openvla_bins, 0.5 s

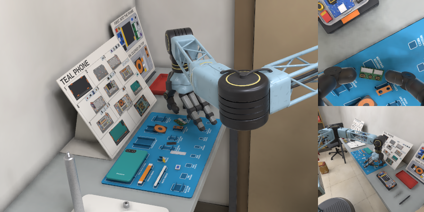R 86 33 1520, 7 88 46, 63 32 -71, 48, tips 0 -37 158, 30 122 160, 0 34 160, -30 125 157. Camera 759, -7 -88 -46

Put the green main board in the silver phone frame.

127 140 127 130 152 141 80 128 128 128 128 128 128 128 128 128 128 128 128
